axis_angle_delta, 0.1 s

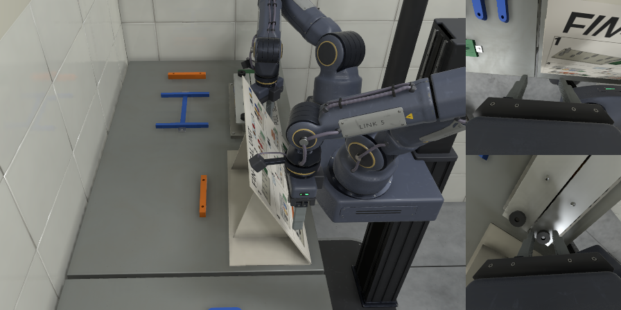R 272 -171 931, 0 0 -100, -72 -70 0, 36. L 252 327 1044, 0 0 -100, 0 -100 0, 65. Base. Camera 405 976 1759, -2 -76 -65, -100 3 0

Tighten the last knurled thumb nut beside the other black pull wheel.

right position: 0.0 0.0 0.3; rotation: -0.24 -0.07 -0.97 0.1
base: 0.0 0.0 0.0
